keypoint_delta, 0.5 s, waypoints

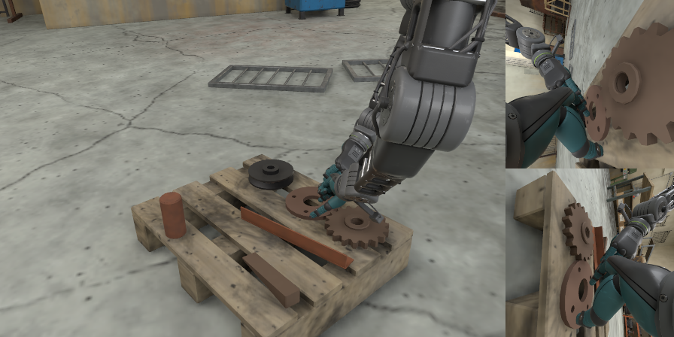R 183 611 1010, -66 73 15, -23 0 -97, 39, tips 15 10 125, 15 84 126, 6 44 75, -10 40 66. L 146 608 899, -62 73 28, -40 0 -92, 40, tips 15 -9 125, 15 -85 125, 6 -44 74, -10 -40 66. Base. Camera 780, -2 48 88, 100 4 0

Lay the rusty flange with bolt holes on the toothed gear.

R467487532532522504525522497t500498500i500501500r500500500 L460486526524523492533522498t500502500i500499500m500500500r500500500 B500500500
